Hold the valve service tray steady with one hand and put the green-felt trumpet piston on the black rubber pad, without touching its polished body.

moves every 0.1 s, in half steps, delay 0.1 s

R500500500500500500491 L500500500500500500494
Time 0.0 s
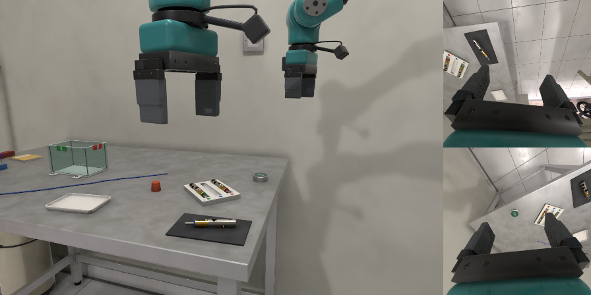C513 R553511441500600500443500418094 L488512348500600500444500417094

R493506498503494500500 L500504510500502500500
R485516497507484502482 L500512528499504498491
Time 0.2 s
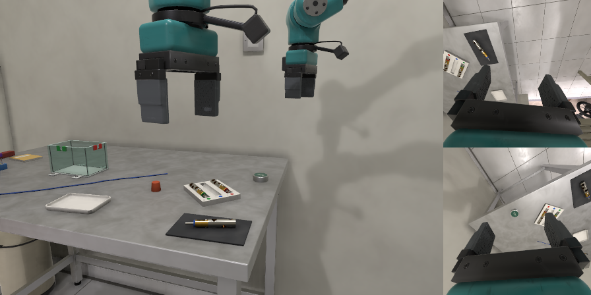C513 R553511441500600500443500418089 L488512348500600500444500417088

R475528494511472504500 L499522550497508497500
R467538491514462504489 L500530564497510497494
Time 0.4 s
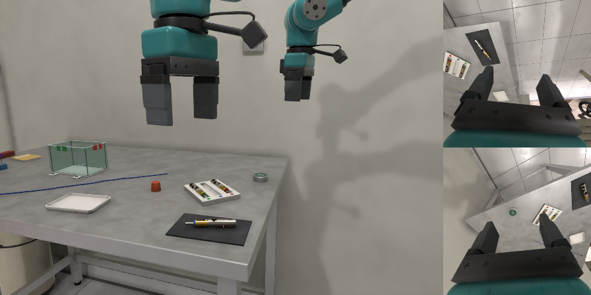C513 R551513441499600503450502414076 L488513352501600500442500419081

R460546489517454505500 L500536574496512498500
R456548489518452506489 L501538581496514498494
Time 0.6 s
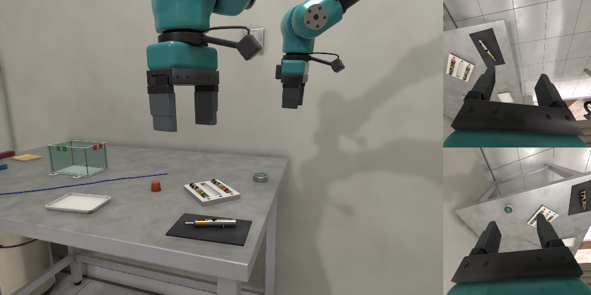C513 R547517440496600508464507407065 L488517359502600498439500421075

R454550488519450508500 L501538584497514497500
R456548489519450508490 L501538581497512497493
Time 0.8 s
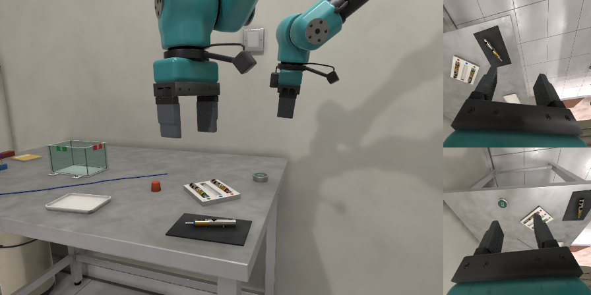C513 R542523438492599514482513403056 L488521369503600497434499425069

R456548489518452506500 L500540580497512497500
R456550489519450508490 L500542582497514497494
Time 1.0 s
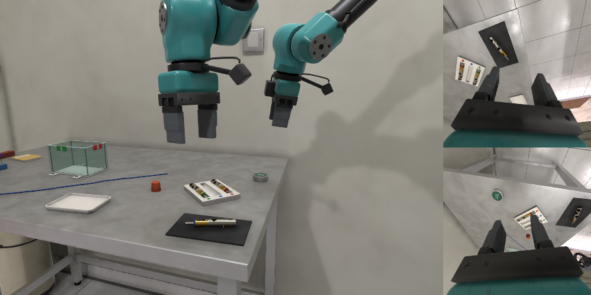C513 R537528437486597519500519402047 L489525377504600495431499428062

R456550489519450508500 L498542581496514498500
R456550489519450508490 L501542581496514498494
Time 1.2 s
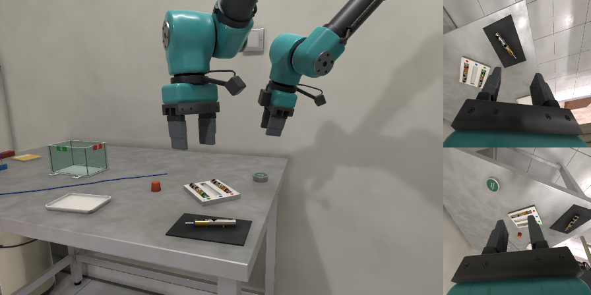C513 R531535435478595523522528407038 L488531389505600493426499433055

R456550489519452508500 L501544578497512497500
R457550491518450506490 L500544580497512497493
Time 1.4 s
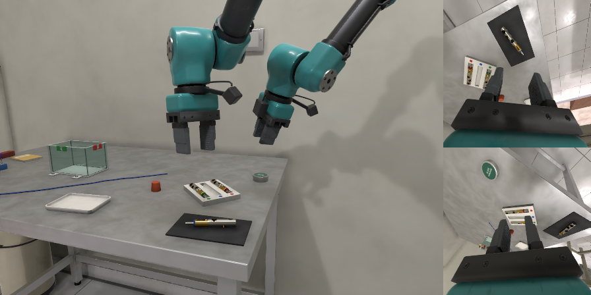C513 R526541434472592526538535414029 L488536398506599491423499436049

R456550489518450506500 L500546577497514497500
R457550491519452508490 L500548577497514497494
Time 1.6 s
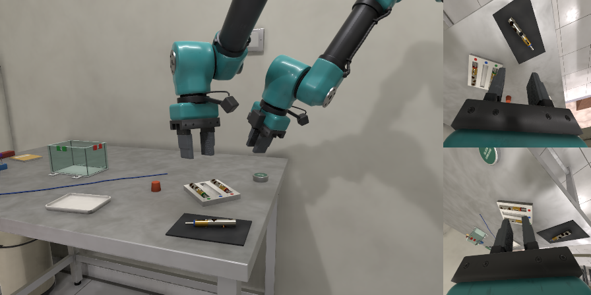C513 R522545433467591525549540423019 L488539404506599490421499439042

R458552490518450509500 L500550577497512497500
R460554491516450507489 L500552574496512498494
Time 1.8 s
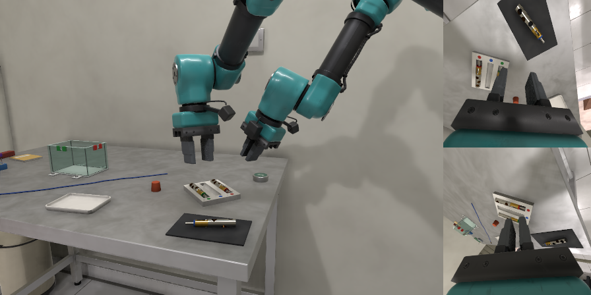C513 R518551432460588525561546436010 L488545412507599489417499444036

R462552494516452507500 L500554567496512498500
R468548495516456507500 L499554557497512497500
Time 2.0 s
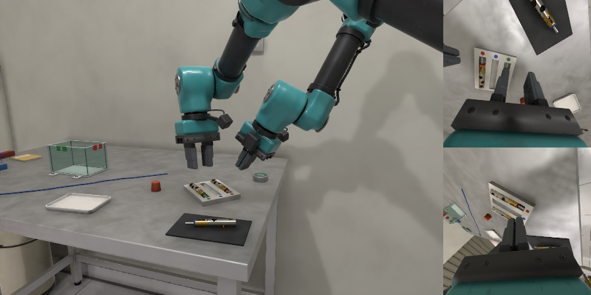C513 R514557430454586522571551451000 L488551420507599486415499447030

R476540499513464507500 L500548541499510498500
R483530501509474505500 L500540523499508498500
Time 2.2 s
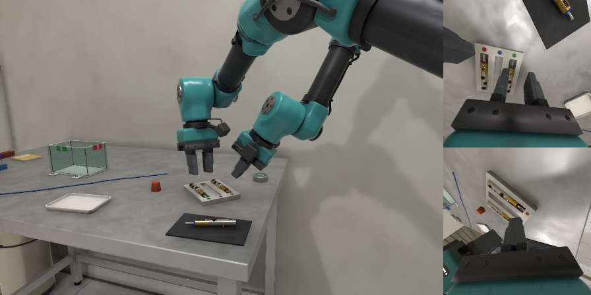C513 R510563430447583519577556469000 L488557427508599485412500452030

R488518502505484503500 L500526510
hold
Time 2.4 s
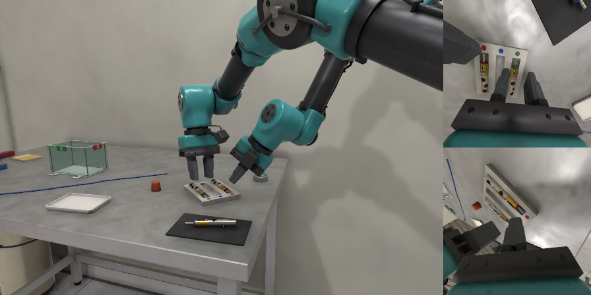C513 R509565430445582517578557475000 L488561428508598484412500453030

R498502501500498500500 L498502501
hold
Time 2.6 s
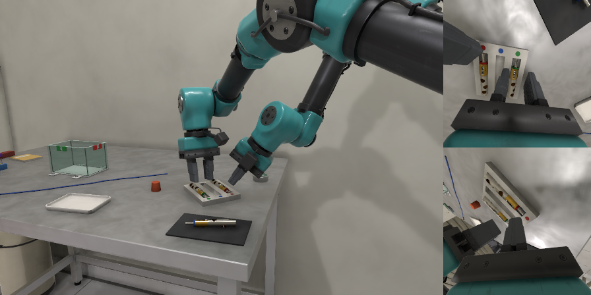C513 R509565430445582517578557476000 L488561428508598485412500453030

L500502500
hold
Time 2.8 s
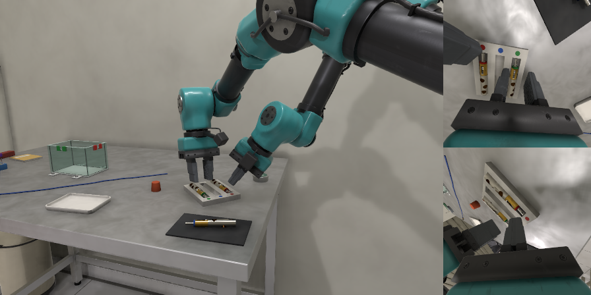C513 R509565430445582517578557476000 L488561428508598485412500453030

hold
R500504500 L500502500
R496524498500502500500 L504516499
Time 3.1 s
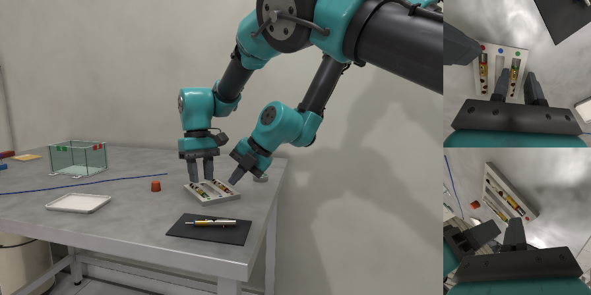C513 R509565430445582517578557476000 L488561428508598485412500453030

R492542496 L507534499
R495536497 L506540501
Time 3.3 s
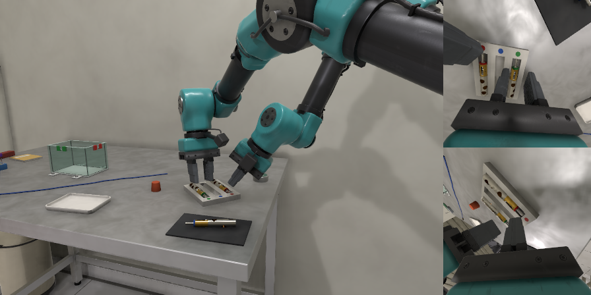C513 R508569430445582517578557475000 L489563428508598485412500453030

R499520498 L503534500
R500508500 L503524500
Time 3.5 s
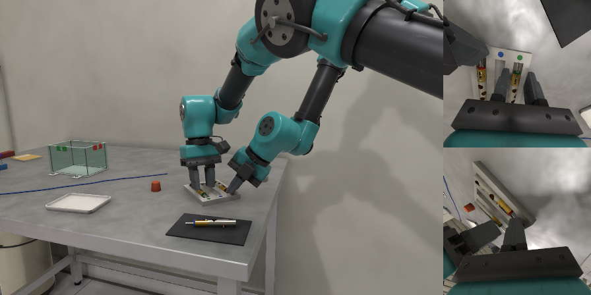C513 R508572429445582517578557475000 L489568428508598484412500453030

R500506500 L500514500
hold
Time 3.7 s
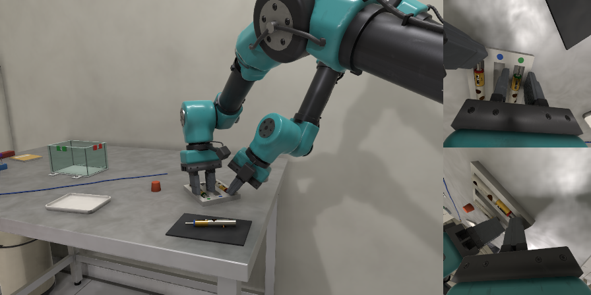C513 R508572429445582517578557475000 L490570428508598485412500453030

hold
L500504500500500500470
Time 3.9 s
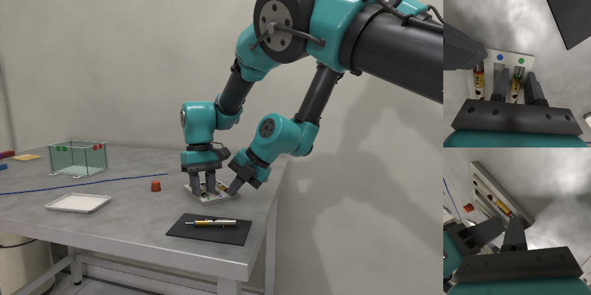C513 R508572429445582517578558475000 L490570428508598485412500453030

hold
hold
